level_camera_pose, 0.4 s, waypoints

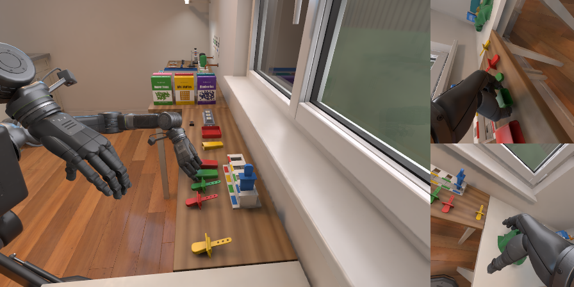R -221 277 344, 0 100 0, 98 0 -21, 96, tips 15 -12 123, 21 106 124, 4 106 125, -13 107 122, -28 104 102. L -66 522 693, 49 87 7, -14 0 99, 28, tips 15 -17 124, 15 -75 126, 7 -44 74, -10 -40 66, -22 -39 60. Camera 539, 1 49 87, 100 -2 0
R445569336500600500598500479096t500500500i500500500m500500500r500500500l500500500 L484630423549587507486500599028t500500500i500500500m500500500r500500500l500500500

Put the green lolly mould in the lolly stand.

L484630423549587507486500599011t500487498i501512498m500500493r500500493l501499495
